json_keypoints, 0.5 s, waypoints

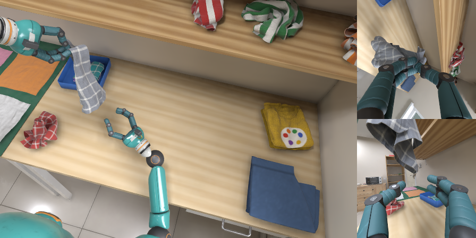R 575 -68 997, 40 85 35, 91 -42 -1, 44, tips 0 -31 145, 12 30 147, -12 30 147. L 572 19 1329, 59 -38 -71, 59 -39 71, 0, tips 0 4 142, 12 -7 145, -12 -6 144. Base. Camera 111 -402 1842, 53 8 -84, 25 -97 6
{"right": {"points": [527.4, -169.9, 954.9, 546.4, -54.7, 997.2, 604.4, -81.9, 996.7], "thumb": [0.0, -31.2, 145.4], "index": [11.5, 30.1, 146.8], "middle": [-11.5, 30.0, 146.8]}, "left": {"points": [500.4, 64.4, 1413.7, 577.5, 14.8, 1335.6, 565.7, 22.6, 1321.5], "thumb": [0.0, 3.7, 142.1], "index": [11.5, -6.5, 144.5], "middle": [-11.5, -5.7, 144.0]}, "base": [0.0, 0.0, 0.000]}

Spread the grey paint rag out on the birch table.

{"right": {"points": [539.9, -150.2, 967.4, 561.5, -36.2, 1009.7, 614.3, -60.9, 1009.3], "thumb": [0.0, -27.0, 144.4], "index": [11.5, 26.6, 145.8], "middle": [-11.5, 26.5, 145.8]}, "left": {"points": [500.4, 64.4, 1413.6, 577.6, 14.8, 1335.6, 565.7, 22.6, 1321.5], "thumb": [0.0, -17.3, 128.4], "index": [11.5, 10.5, 135.8], "middle": [-11.5, 10.3, 135.2]}, "base": [0.9, 0.1, 0.000]}
